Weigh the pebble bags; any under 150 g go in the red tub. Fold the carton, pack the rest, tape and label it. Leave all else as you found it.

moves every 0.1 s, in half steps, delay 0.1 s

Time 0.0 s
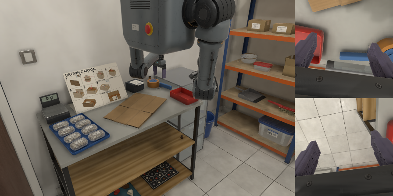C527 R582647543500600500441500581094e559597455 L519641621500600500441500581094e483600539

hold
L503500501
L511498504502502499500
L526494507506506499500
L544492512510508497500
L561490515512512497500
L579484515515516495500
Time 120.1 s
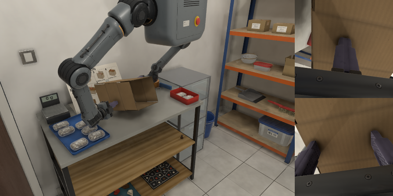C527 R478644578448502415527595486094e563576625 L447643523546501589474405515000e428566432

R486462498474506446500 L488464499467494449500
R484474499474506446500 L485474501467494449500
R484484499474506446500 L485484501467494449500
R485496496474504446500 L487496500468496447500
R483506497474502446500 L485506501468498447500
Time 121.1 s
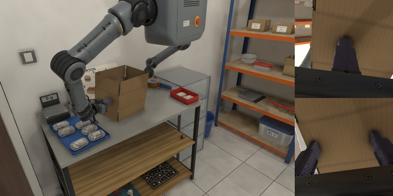C527 R470643578450513414587510451094e562578623 L439642522547514587413489549000e426558427

R496532497495500489500 L498532501492500488500
R499518498499500498500 L501518502
hold
hold
hold
R519496506504508498462 L480494492496510502540
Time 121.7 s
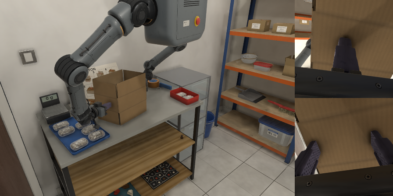C527 R469648578451514414587499451094e555579620 L438648522549514586413500549000e427562430

R537486517510516497500 L463484483491516504540
R539466521526508499500 L461468483475506503540
R528448516543492501500e575452544 L475452485458492500540
R515436513556480502500 L480436485445482500540
R512428512562472499500 L483428488438474501540
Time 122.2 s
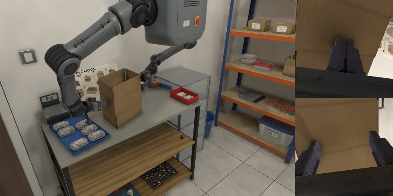C527 R477641581448531420585509448081e575574626 L431641519551530580414509551015e421549427

R512424512564470498500 L488424488436472500527
R511424513564470500500 L492424488436472500500
R508426512564468500500 L494426487436472500500
R505428511564468498500 L494428487436470500500
R496438502560466495500e407448529 L498438496439468503500
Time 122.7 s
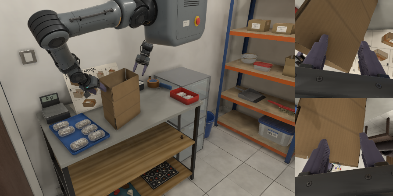C527 R480620585468575442594530486056e574557639 L428620515532575558406530513056e422523415

R488450490556464491500e372432524 L503450507444468507500
R477464476552462488500e337418508 L510466522447464510500
R469478468548462484500e324410485 L514480533453462514500e431574629
R474490473535470485500e355424470 L516488532464470513500e438538628
R481494478523478489500e400444468 L513494527476480510500e449488611
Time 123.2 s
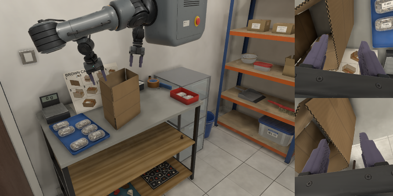C527 R475608581488597480593518532056e538538642 L430608517511597520407518467056e411533432

R485498478517482489500e421458465 L515498522481484507500e458460596
R483498479518484491500e426462462 L510498520481486507500e465450593
R482496482516486492500e434460461 L508496516481486507500e472450589
R490496489511490495500e458472474 L506498508489490505500e487466560
Re487490491 L504500503496496502500
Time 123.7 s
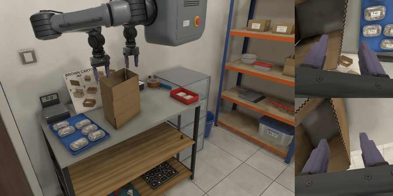C527 R470607575499600498587501550056e515525632 L432606523501600502414501450056e400524459

hold
hold
R500532500e496496497 L502530499e500506504
R500562500500498500500e490492494 L505562497500498500500e499502516
R500566500e485490487 L507566497e497502517
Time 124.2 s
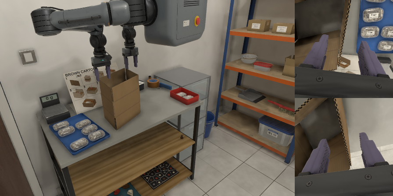C527 R470609575500600500586500552056e512523630 L433609524500600500415500448056e400523462

R499554503498498501500e485488487 L504554498
R500532500e493490495 L502532499
hold
R500500500
hold
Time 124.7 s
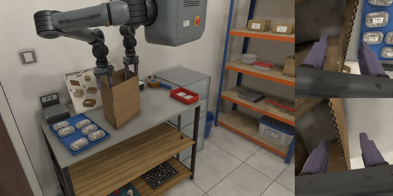C527 R470621575500600500585500553056e510521628 L434621523500600500415500447056e399525465

R500500500500500500460 L500500500500498500460
R500500500500500500460 L500500500500498500460
R500500500500500500460 L500500500500500500460
R500500500500500500460
R500500500500500500464 L502500499500500500460
hold
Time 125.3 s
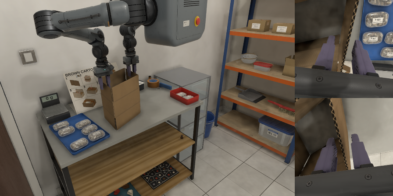C527 R470621575500600500585500553022e510521628 L434621523500600500415500447026e399525465

hold
hold
hold
hold
R504498498 L496498502
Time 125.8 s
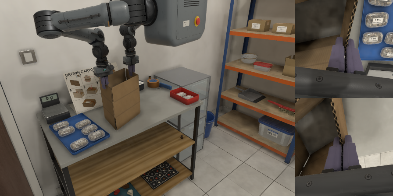C527 R470621575500600500585500553007e510521628 L434621523500600500415500447007e399525465

R515490490500496500500 L486490513500496500500
R530484479500492500500 L476484527500492500500
R542488462500488500500 L467488547500488500500
R549494445500486500500 L461496561500486500500
R545498436500484500500e467494469 L466498572500484500500
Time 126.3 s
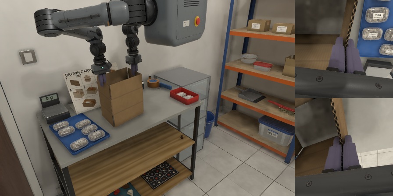C527 R476619570500600500582500558007e509520628 L429619529500600500419500442007e399524468

R537500433500482500500e457480457 L474498575500484500500e501500562
R527498431500484500500e454486451 L485498579503484501500e505494571
R518498431500488500500e457500448 L494500579503488501500
R510500442499510498500e467514456 L501502566501510502500
R505500455497532499500e475498461 L505498551501534502500
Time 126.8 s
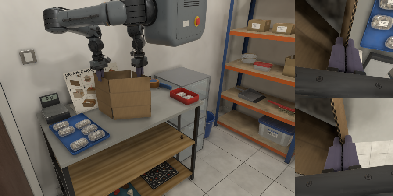C527 R485618552499600501573500568007e498518616 L423619550500600499427500432007e400523486

R501500466497550499500e479486470 L507498541503550501500
R498500472497560499500e487502477 L508500534503560501500
R497498475497564499500e493516486 L510500531503564501500
R495498476497564499500e493514486 L510498531503566501500
R495500476497564499500e488492479 L514500529503566501500
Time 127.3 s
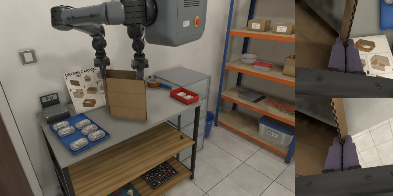C527 R485618542500600501597500526007e493519608 L425618561500600499403500474007e403521498

R495500476497566499500e488492475 L517500530503564501500
R491500478497566499500 L517498530503566501500
R490500478496566500500 L516498528503566501500
R490500478496564502500 L519502526504564498500
R490498480498560501500e492504479 L519498526504560498500
